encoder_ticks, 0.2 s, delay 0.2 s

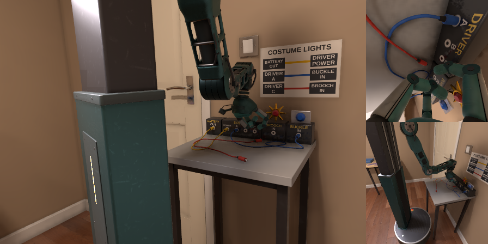R joints -28 17 88 5 -113 31, 489 185 51, 51 -1 -86, 86 -2 51, 35, tips 0 30 106, 21 12 136, -20 12 136. Torso joints 731. Base. Camera -265 -487 273, 52 84 -18, 84 -54 -5
1731,2245,3051,2106,760,2401,35,0,30,106,21,12,136,-20,12,136,731,0,0,2048

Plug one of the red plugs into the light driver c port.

1732,2256,3030,2117,764,2456,35,0,29,106,21,12,136,-20,12,136,731,0,0,2048
